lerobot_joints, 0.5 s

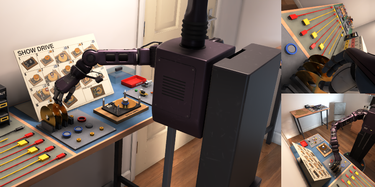R joints 68 31 -75 77 85 -49 -53, 595 -46 115, 34 -3 -94, 9 100 0, 15, tips 13 25 104, 20 53 105, 5 53 105, -8 34 56, -18 33 50. Torso joints 742. Base. Camera -380 842 754, 52 -75 -41, -81 -59 6
{"j1.pos": 67.5, "j2.pos": 31.3, "j3.pos": -74.9, "j4.pos": 77.4, "j5.pos": 85.1, "j6.pos": -49.3, "j7.pos": -53.3, "grip.pos": 19, "thumb_x.pos": 12.7, "thumb_y.pos": 25.3, "thumb_z.pos": 104.1, "index_x.pos": 19.9, "index_y.pos": 53.1, "index_z.pos": 105.4, "middle_x.pos": 5.4, "middle_y.pos": 53.4, "middle_z.pos": 105.0, "ring_x.pos": -8.2, "ring_y.pos": 33.8, "ring_z.pos": 56.0, "little_x.pos": -18.0, "little_y.pos": 33.1, "little_z.pos": 50.1, "t1.pos": 741.6, "forward.pos": 0.0, "left.pos": 0.0, "turn_left.pos": 0.0}

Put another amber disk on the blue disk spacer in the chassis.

{"j1.pos": 66.2, "j2.pos": 29.8, "j3.pos": -74.6, "j4.pos": 73.8, "j5.pos": 85.9, "j6.pos": -48.4, "j7.pos": -56.4, "grip.pos": 19, "thumb_x.pos": 12.6, "thumb_y.pos": 25.4, "thumb_z.pos": 104.1, "index_x.pos": 19.9, "index_y.pos": 53.6, "index_z.pos": 106.1, "middle_x.pos": 5.3, "middle_y.pos": 54.6, "middle_z.pos": 105.4, "ring_x.pos": -8.2, "ring_y.pos": 33.8, "ring_z.pos": 56.1, "little_x.pos": -17.7, "little_y.pos": 32.6, "little_z.pos": 50.1, "t1.pos": 741.6, "forward.pos": -0.2, "left.pos": -0.1, "turn_left.pos": 0.0}
